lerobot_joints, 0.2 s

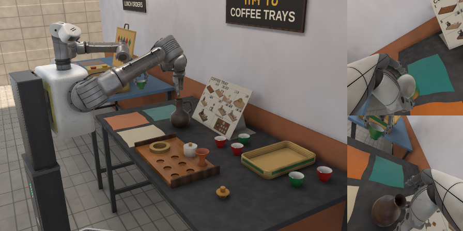R joints 110 26 -107 81 108 -28 16, 719 120 237, 0 -1 -100, 54 84 -1, 104, tips 9 -10 133, 25 112 135, 6 112 135, -12 113 132. L joints 70 88 -68 98 -106 58 -134, 639 426 243, 1 0 -100, -98 -21 -1, 49, tips 13 -17 134, 26 -82 135, 7 -83 135, -11 -47 60. Torso joints 724. Base. Camera -334 -1502 828, 50 79 -36, 84 -54 -4
{"right_j1.pos": 109.6, "right_j2.pos": 25.9, "right_j3.pos": -107.0, "right_j4.pos": 81.0, "right_j5.pos": 107.6, "right_j6.pos": -28.2, "right_j7.pos": 16.3, "right_grip.pos": 100, "right_thumb_x.pos": 8.8, "right_thumb_y.pos": -9.9, "right_thumb_z.pos": 132.8, "right_index_x.pos": 24.8, "right_index_y.pos": 112.3, "right_index_z.pos": 134.7, "right_middle_x.pos": 6.3, "right_middle_y.pos": 112.1, "right_middle_z.pos": 135.1, "right_ring_x.pos": -11.5, "right_ring_y.pos": 112.7, "right_ring_z.pos": 131.5, "left_j1.pos": 70.3, "left_j2.pos": 88.2, "left_j3.pos": -67.8, "left_j4.pos": 97.9, "left_j5.pos": -106.4, "left_j6.pos": 58.3, "left_j7.pos": -133.8, "left_grip.pos": 48, "left_thumb_x.pos": 13.0, "left_thumb_y.pos": -16.7, "left_thumb_z.pos": 133.8, "left_index_x.pos": 25.7, "left_index_y.pos": -81.6, "left_index_z.pos": 135.3, "left_middle_x.pos": 7.2, "left_middle_y.pos": -82.7, "left_middle_z.pos": 135.3, "left_ring_x.pos": -10.7, "left_ring_y.pos": -47.0, "left_ring_z.pos": 60.1, "t1.pos": 724.1, "forward.pos": 0.0, "left.pos": 0.0, "turn_left.pos": 0.0}

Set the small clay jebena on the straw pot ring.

{"right_j1.pos": 106.2, "right_j2.pos": 22.2, "right_j3.pos": -102.1, "right_j4.pos": 72.3, "right_j5.pos": 109.4, "right_j6.pos": -32.9, "right_j7.pos": 9.0, "right_grip.pos": 100, "right_thumb_x.pos": 8.6, "right_thumb_y.pos": -10.2, "right_thumb_z.pos": 132.5, "right_index_x.pos": 25.1, "right_index_y.pos": 111.8, "right_index_z.pos": 134.8, "right_middle_x.pos": 6.3, "right_middle_y.pos": 112.5, "right_middle_z.pos": 134.9, "right_ring_x.pos": -11.5, "right_ring_y.pos": 113.5, "right_ring_z.pos": 131.1, "left_j1.pos": 70.2, "left_j2.pos": 88.3, "left_j3.pos": -67.8, "left_j4.pos": 98.0, "left_j5.pos": -106.3, "left_j6.pos": 58.3, "left_j7.pos": -133.8, "left_grip.pos": 33, "left_thumb_x.pos": 14.1, "left_thumb_y.pos": -25.8, "left_thumb_z.pos": 132.9, "left_index_x.pos": 24.6, "left_index_y.pos": -77.4, "left_index_z.pos": 134.5, "left_middle_x.pos": 7.3, "left_middle_y.pos": -77.7, "left_middle_z.pos": 134.3, "left_ring_x.pos": -10.7, "left_ring_y.pos": -47.1, "left_ring_z.pos": 60.1, "t1.pos": 724.2, "forward.pos": 0.1, "left.pos": 0.1, "turn_left.pos": 0.0}
